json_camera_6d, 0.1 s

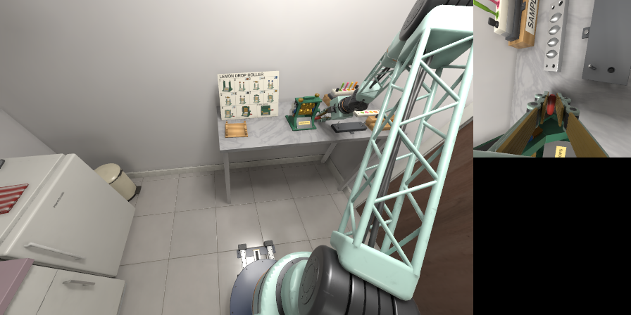R 587 -281 1160, -8 2 100, 9 100 -1, 21. Base. Camera 741, 0 -65 -76
{"arm": {"position": [0.587, -0.281, 1.160], "rotation": [0.993, -0.091, 0.080, 0.092, 0.996, -0.010], "gripper": 0.021}, "base": [0.000, 0.000, 0.000]}

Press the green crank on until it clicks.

{"arm": {"position": [0.588, -0.281, 1.160], "rotation": [0.993, -0.092, 0.081, 0.092, 0.996, -0.007], "gripper": 0.032}, "base": [0.000, 0.000, 0.000]}
